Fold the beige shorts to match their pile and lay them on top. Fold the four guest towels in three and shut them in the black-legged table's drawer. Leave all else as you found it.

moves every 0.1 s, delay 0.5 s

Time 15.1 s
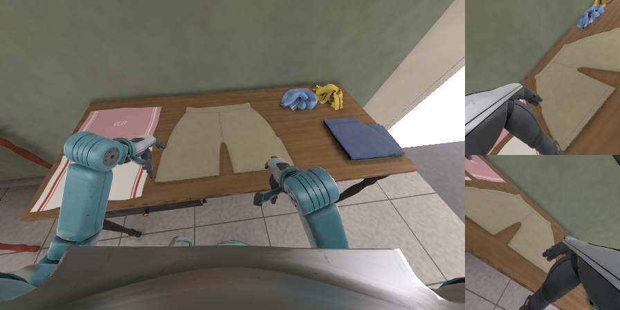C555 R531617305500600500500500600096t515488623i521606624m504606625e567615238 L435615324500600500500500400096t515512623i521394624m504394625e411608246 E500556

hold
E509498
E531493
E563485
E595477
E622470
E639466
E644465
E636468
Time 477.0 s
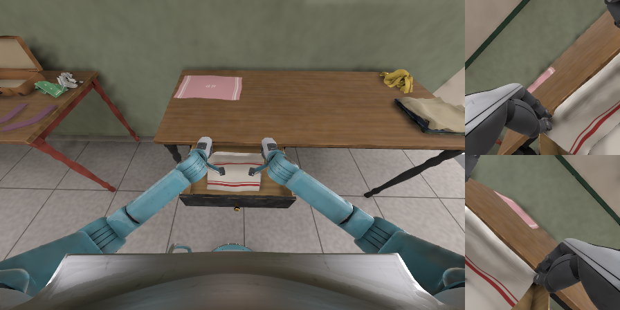C555 R534640353501594535501465594000t515540623i521549625m506542621e588605264 L475640353500593536499536407000t513463625i522452625m505452625e422607262 E500555

hold
hold
R500500504501500500500 L500499504501500500500
R501499509502500500500 L500499509502500500500
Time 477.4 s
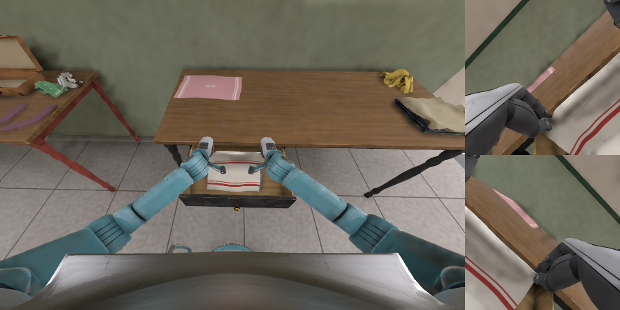C555 R534643356500593537501463593000t515540623i521549625m506542621e586605264 L475643357500593537499537407000t513463625i522452625m505452625e424607263 E500555

R501499512503500500500 L500499512502500500500
R501499512503499500500 L500499512502500500500
R501499511503499500500 L500498511503500499500
R501498511503500500500 L500498511503500499500
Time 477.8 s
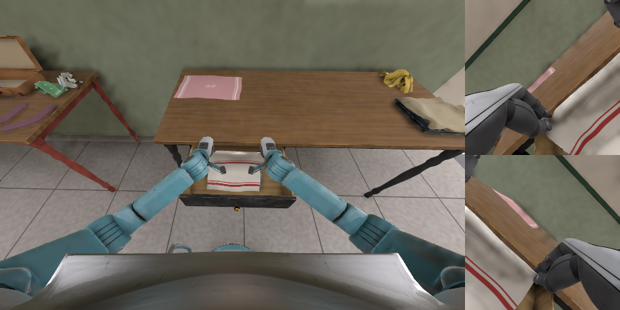C555 R534643356501593537501463593000t515540623i521549625m506542621e586605264 L475643357500593538499538407000t513463625i522452625m505452625e424607263 E500555

R501499511 L500499511502500500500
R501499510502500500500 L500499511502500500500e501496508
R501499510 L500499510502500500500
R501499510502500500500 L500499510
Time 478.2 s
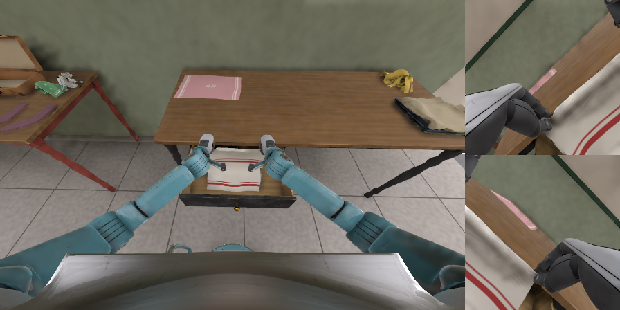C555 R534642361500591541500459591000t515540623i521549625m506542621e585604266 L475642362500591540499540409000t513463625i522452625m505452625e425606266 E500555

R501499510502500500500 L500499510501500500500
R501500509 L500500509502500500500
R500504505502499500500 L500504505
R500508501 L499509501502500500500
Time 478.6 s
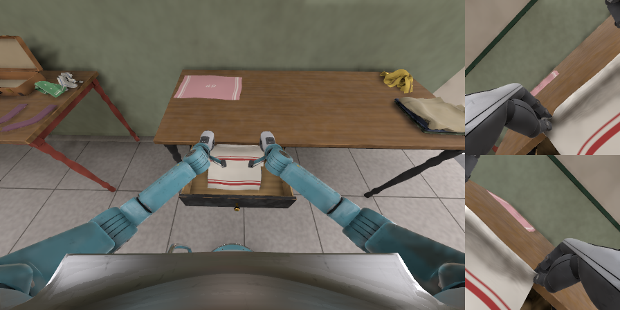C555 R534642366500590543501457590000t515540623i521549625m506542621e583604269 L476642366501590543500543410000t513463625i522452625m505452625e426605269 E500555

R500511499502500500500 L500510500502500500500
R501511500 L500511500502500500500
R501511500502500500500 L500511500502500500500
R500510500 L499510499
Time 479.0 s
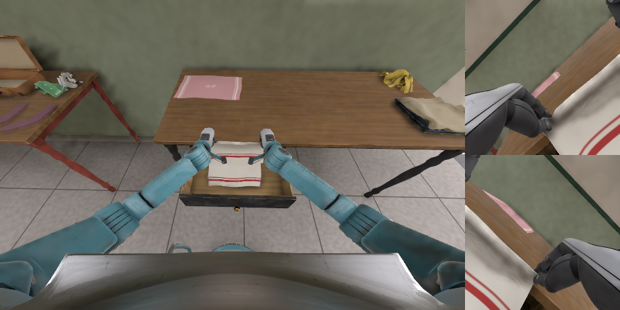C555 R534642370500589545501455589000t515540623i521549625m506542621e581604270 L476642370501589545500545411000t513463625i522452625m505452625e428605270 E500555

R500506499 L499506499
hold
hold
hold
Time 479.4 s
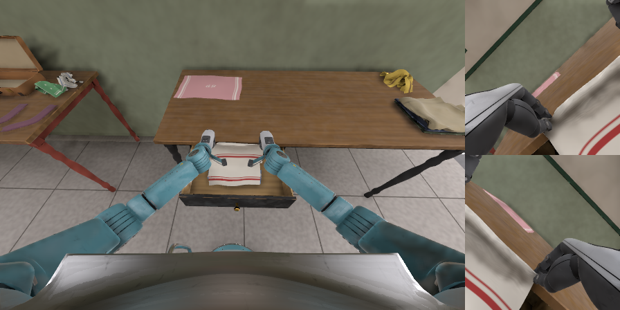C555 R534646370500588548500452588000t515540623i521549625m506542621e579605269 L476646371501588548500548412000t513463625i522452625m505452625e430606269 E500555

hold
hold
R500503499e502499501 L499503499
R500506498 L499506498
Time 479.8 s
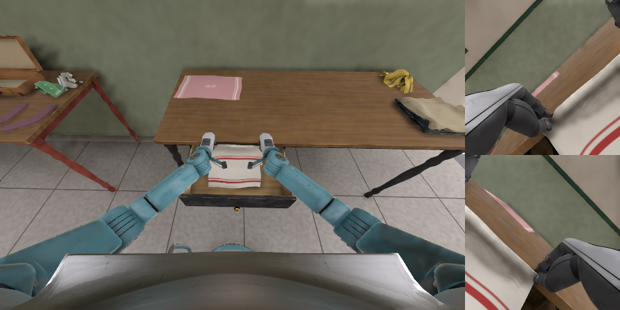C555 R534648370500588548500452588000t515540623i521549625m506542621e579605268 L476648370501588548500548412000t513463625i522452625m505452625e431606268 E500555

R500507497 L500507497
R500507497499500500500 L500507497499500501500
R500506497 L499507497
R500506497499500500500 L499507497499500500500
R500505495498500501500 L499505495498500500500
R500504493496500501500 L500504492496500500500
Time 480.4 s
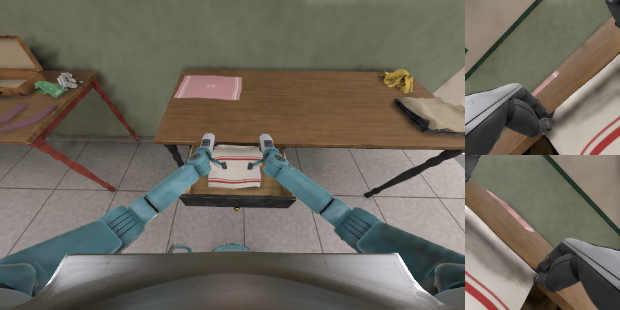C555 R534650369500588548500452588000t515540623i521549625m506542621e579605268 L476650370501588548500548412000t513463625i522452625m505452625e431606268 E500555

R500503492495500500500 L500503491495500500500
R500503491495500500500 L499503491495500500500
R500503491495499500500 L499503492495500500500
R500503491495500500500 L499503492495500500500
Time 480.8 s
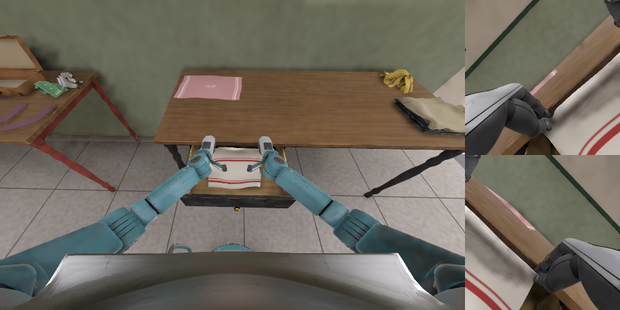C555 R534653368500588547501453588000t515540623i521549625m506542621e578606267 L475653368500588547499547412000t513463625i522452625m505452625e431607267 E500555

R500502492495500500500 L499503492495500501500
R500503492496500500500 L499503492496500501500
L500502495497500500500
R500501498499500500500 L500500498
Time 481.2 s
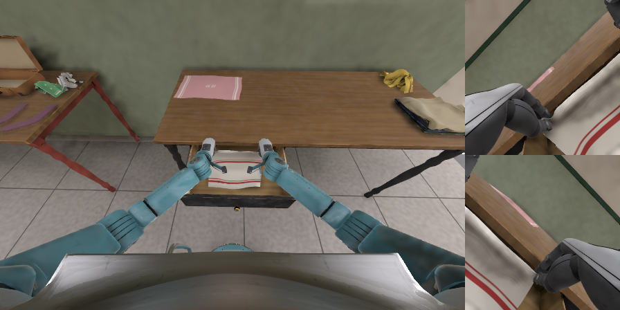C555 R534654364500591541501459591000t515540623i521549625m506542621e580606266 L475654365500591541499541409000t513463625i522452625m505452625e430607266 E500555

hold
hold
hold
hold
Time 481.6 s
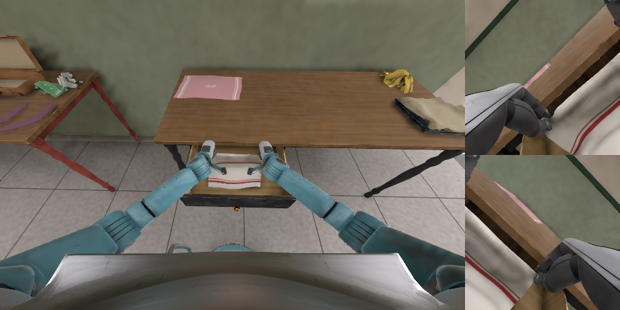C555 R534655361500594535501465594000t515540623i521549625m506542621e581606266 L475655361500594535499535406000t513463625i522452625m505452625e429607265 E500555

hold
R500500496498500500500 L499501496498500500500
R500501492496500500500 L499502491496500500500
R500502489495499500500 L499502489495500500500
R500502489495499500500 L499502489495500500500e494499499
R501502490495500500500 L499503490495500500500e494499500
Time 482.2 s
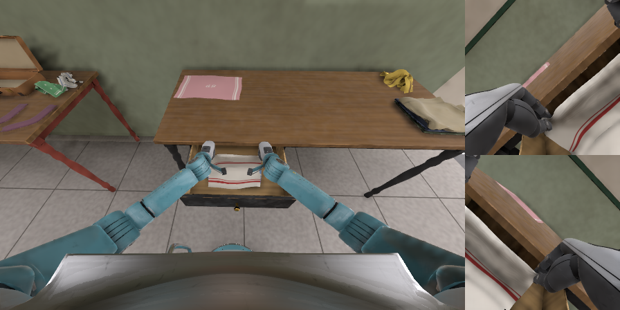C555 R534655360500594535501465594000t515540623i521549625m506542621e581606266 L475655361500594534499534406000t513463625i522452625m505452625e428607266 E500555

R501503490495500499500 L499503490496500500500e495500499
R500505490494500499500 L499505490495500500500
R500507490495500500500 L499508489495500501500
R500509490495500500500 L499509490495500501500
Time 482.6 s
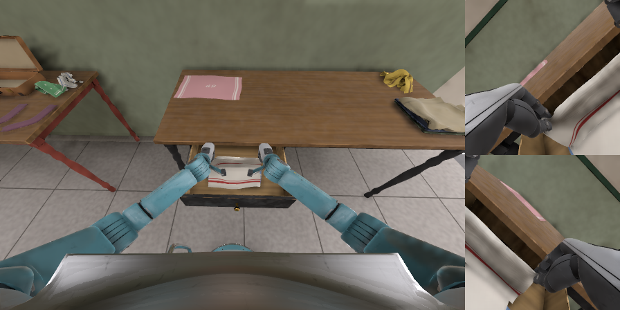C555 R534656356500596529500471596000t515540623i522549625m506542621e583606265 L475656357500596528499528404000t513463625i522452625m505452625e426607265 E500555

R500510489495500500500 L499510490495500500500
R500509490495500500500 L499509490495500500500
R499509491496500500500e503498500 L498509490496500500500
R500506494497500500500e503498501 L499506494497500500500
